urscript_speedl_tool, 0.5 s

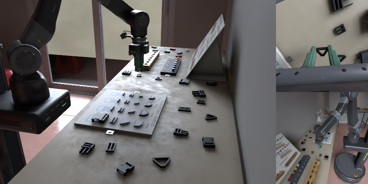R 4 390 1147, 0 100 0, 49 -1 87, 28. Base. Camera 457, 0 41 91, 100 0 0

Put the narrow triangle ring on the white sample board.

speedl(in_tool([-0.134, -0.240, 0.008, 0.01, 0.00, -0.35]), a=5)
rq_move(215)
set_base([0.000, 0.000, 0.000])
